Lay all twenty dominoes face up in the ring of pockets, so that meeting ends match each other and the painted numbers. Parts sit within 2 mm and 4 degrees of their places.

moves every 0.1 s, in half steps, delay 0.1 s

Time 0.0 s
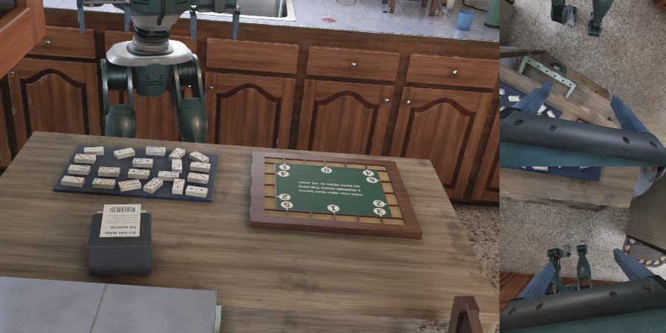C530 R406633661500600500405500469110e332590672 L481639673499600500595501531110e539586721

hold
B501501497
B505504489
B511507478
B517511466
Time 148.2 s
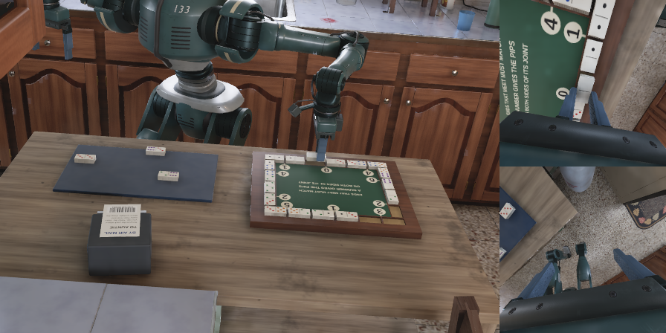C530 R372647648500600500412500548110e330604710 L558690598503600505502495600024e581637666

L500514500
L500510498
L498506498
L498506498498500502500
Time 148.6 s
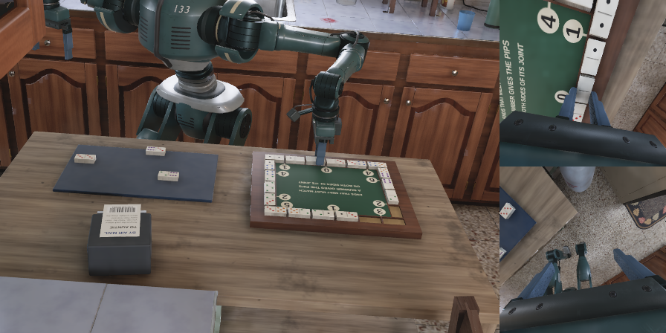C530 R372647648500600500412500548110e330604710 L558692597504600505502495600024e581636666

L500506500494500502500
hold
hold
L500504500500500500500
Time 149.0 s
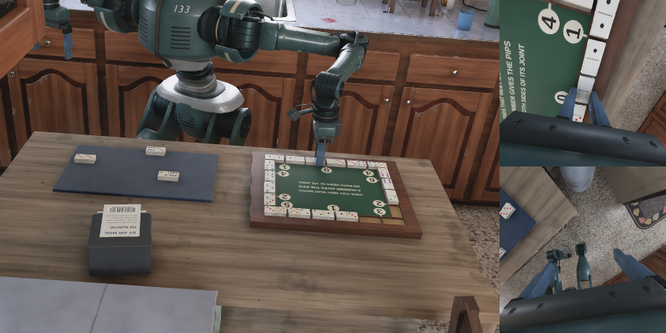C530 R372647648500600500412500548110e330604710 L558693597503600502502498600024e581637668

hold
L500504500500500500511
hold
hold
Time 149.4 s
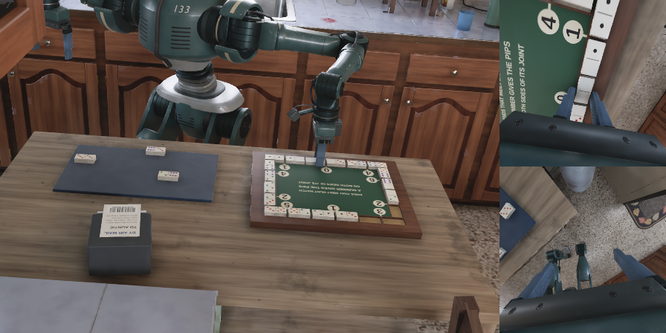C530 R372647648500600500412500548110e330604710 L558693597502600502502498600033e581637668

hold
L500496500
L498484500e498506496
L494470500
L478466501
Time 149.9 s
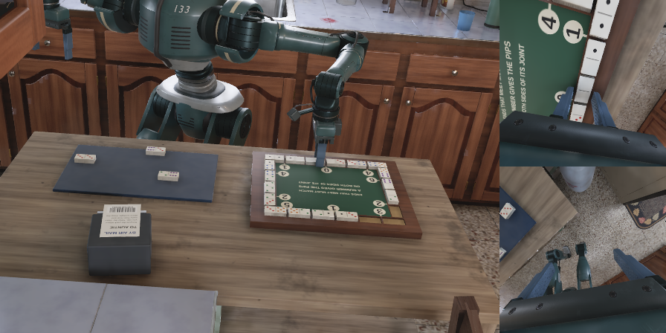C530 R372647648500600500412500548110e330604710 L557692597502600502502498600035e581637668

L456468501500498500500
L428474499e499500462
L404482500500498500500e498498446
L388490501500498500500e495492430
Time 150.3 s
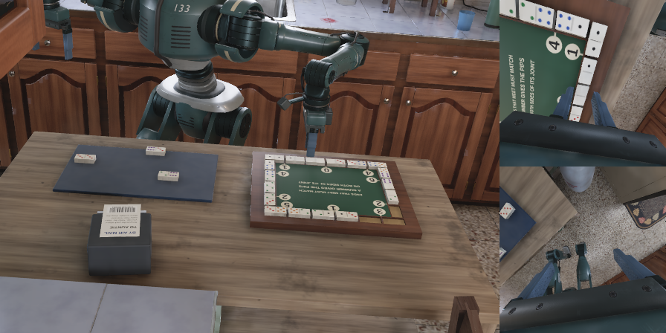C530 R372647648500600500412500548110e330604710 L548685597502600502501498600035e581637664

L380494502500496500500e490484414
L378496502e481480401
L378500504500496502500e469478392
L376500504
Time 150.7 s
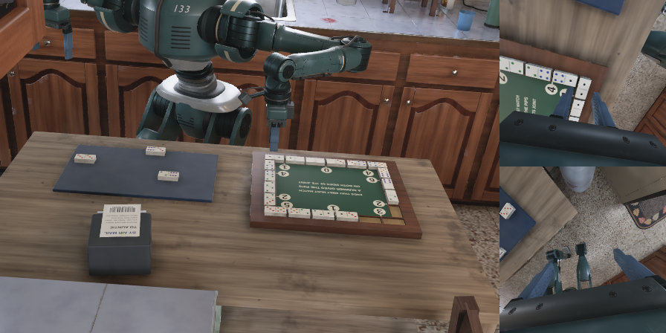C530 R372647648500600500412500548110e330604710 L519684598502600501499499600035e577633639

L378498504500496502500
L376500506
L376500508500496502500
L378500508e399474394
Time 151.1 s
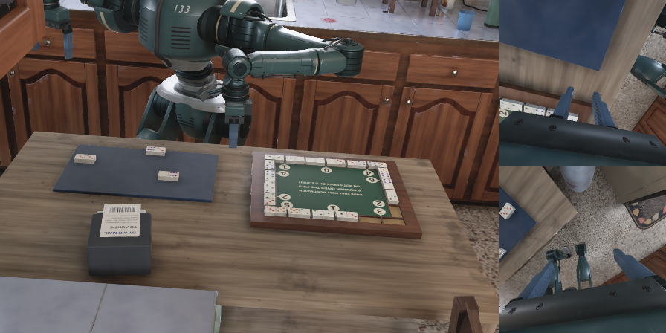C530 R372647648500600500412500548110e330604710 L495684599502600502497498600035e566628620

L376500508498496500500e387470401
L376500508e382472416
L376502510498496502500
L378502510
